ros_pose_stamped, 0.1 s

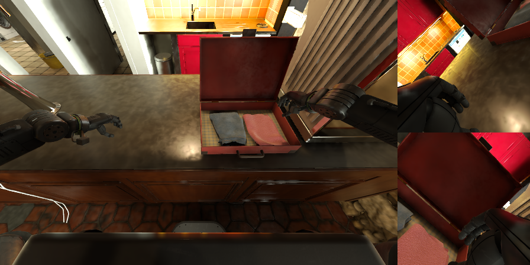R 530 -338 193, 24 0 -97, 97 1 24, 34, tips 13 16 105, 18 63 105, 4 63 105, -11 63 102, -23 65 92. L 468 342 133, 16 -7 -98, -90 41 -17, 32, tips 13 -17 105, 17 -62 105, 3 -62 105, -10 -62 102, -23 -64 92. Base. Head 0 52. Camera 128 0 556, 62 0 -79, 0 -100 0
right_pose: {position: {x: 0.5302, y: -0.3381, z: 0.1930}, orientation: {x: 0.700, y: 0.704, z: 0.084, w: 0.087}}
right_gripper: {position: 0.0343}
right_thumb: {thumb_x: 0.0127, thumb_y: 0.0159, thumb_z: 0.1045}
right_index: {index_x: 0.0179, index_y: 0.0629, index_z: 0.1053}
right_middle: {middle_x: 0.0035, middle_y: 0.0627, middle_z: 0.1054}
right_ring: {ring_x: -0.0107, ring_y: 0.0634, ring_z: 0.1020}
right_little: {little_x: -0.0233, little_y: 0.0646, little_z: 0.0917}
left_pose: {position: {x: 0.4678, y: 0.3418, z: 0.1335}, orientation: {x: -0.540, y: 0.837, z: -0.072, w: 0.050}}
left_gripper: {position: 0.0324}
left_thumb: {thumb_x: 0.0127, thumb_y: -0.0168, thumb_z: 0.1046}
left_index: {index_x: 0.0175, index_y: -0.0617, index_z: 0.1052}
left_middle: {middle_x: 0.0034, middle_y: -0.0619, middle_z: 0.1050}
left_ring: {ring_x: -0.0102, ring_y: -0.0617, ring_z: 0.1022}
left_little: {little_x: -0.0231, little_y: -0.0639, little_z: 0.0917}
base: {forward: 0.0000, left: 0.0000, turn_left: 0.000}
head: {pan: 0.001, tilt: 0.906}

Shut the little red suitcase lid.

right_pose: {position: {x: 0.5294, y: -0.3380, z: 0.1930}, orientation: {x: 0.700, y: 0.704, z: 0.085, w: 0.087}}
right_gripper: {position: 0.0341}
right_thumb: {thumb_x: 0.0130, thumb_y: 0.0157, thumb_z: 0.1045}
right_index: {index_x: 0.0180, index_y: 0.0629, index_z: 0.1055}
right_middle: {middle_x: 0.0035, middle_y: 0.0626, middle_z: 0.1054}
right_ring: {ring_x: -0.0103, ring_y: 0.0630, ring_z: 0.1016}
right_little: {little_x: -0.0234, little_y: 0.0646, little_z: 0.0916}
left_pose: {position: {x: 0.4673, y: 0.3418, z: 0.1337}, orientation: {x: -0.540, y: 0.837, z: -0.072, w: 0.050}}
left_gripper: {position: 0.0323}
left_thumb: {thumb_x: 0.0127, thumb_y: -0.0159, thumb_z: 0.1048}
left_index: {index_x: 0.0176, index_y: -0.0619, index_z: 0.1052}
left_middle: {middle_x: 0.0034, middle_y: -0.0624, middle_z: 0.1052}
left_little: {little_x: -0.0236, little_y: -0.0637, little_z: 0.0922}
base: {forward: 0.0014, left: 0.0000, turn_left: 0.000}
